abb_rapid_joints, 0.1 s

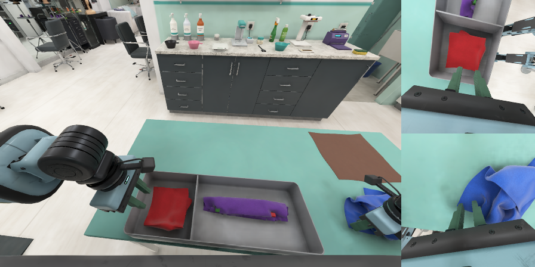R joints 97 102 -101 125 -104 65 8, 283 -490 836, 2 0 -100, 31 -95 1, 19. L joints 90 52 -68 141 84 -89 -11, 322 154 953, 1 -23 -97, -99 11 -3, 28. Torso joints 435. Base. Head 0 46. Camera 179 0 1347, 70 0 -72, 0 -100 0
T_ROB_R: MoveAbsJ [96.8,101.7,-100.9,124.9,-104.2,65.2,7.9], vmax, fine, tool0;
T_ROB_R: g_MoveTo 19.4;
T_ROB_L: MoveAbsJ [89.9,52.5,-67.8,141.2,84.2,-89.4,-11.2], vmax, fine, tool0;
T_ROB_L: g_MoveTo 27.9;
Set_torso [435.1];
Set_base [0.0,0.0,0.0];
Set_head [0.0,45.9];

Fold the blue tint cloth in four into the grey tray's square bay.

T_ROB_R: MoveAbsJ [96.7,101.6,-101.0,124.8,-104.2,65.0,7.9], vmax, fine, tool0;
